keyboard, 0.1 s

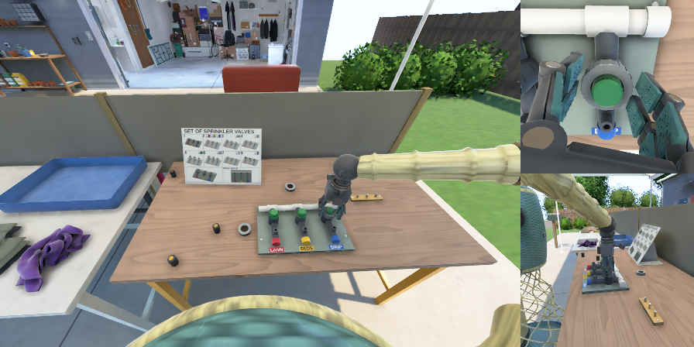R 287 588 442, 1 100 0, 97 -1 -24, 61. Base. Head 0 41. Camera 665, 0 65 76, 100 0 0

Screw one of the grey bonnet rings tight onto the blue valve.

> q11
